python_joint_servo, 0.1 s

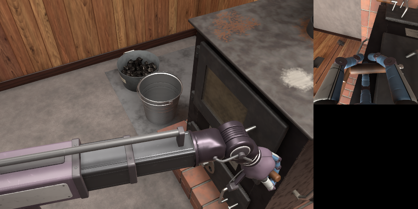R joints 59 88 112 -3 -54 -81, 452 -674 749, 28 -52 -81, 91 40 5, 14, tips 0 -14 147, 13 8 147, -14 8 147. Torso joints 468. Camera -42 -516 1492, 64 24 -73, 34 -94 -1
arm.servo_j([1.021, 0.088, 0.112, -0.046, -0.941, -1.407])
arm.gripper.move(0.014)
arm.move_thumb(0.000, -0.014, 0.147)
arm.move_index(0.013, 0.008, 0.147)
arm.move_middle(-0.014, 0.008, 0.147)
torso.move(0.468)

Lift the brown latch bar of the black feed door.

arm.servo_j([1.003, 0.076, 0.101, -0.101, -0.834, -1.464])
arm.gripper.move(0.011)
arm.move_index(0.012, 0.007, 0.147)
arm.move_middle(-0.012, 0.007, 0.147)
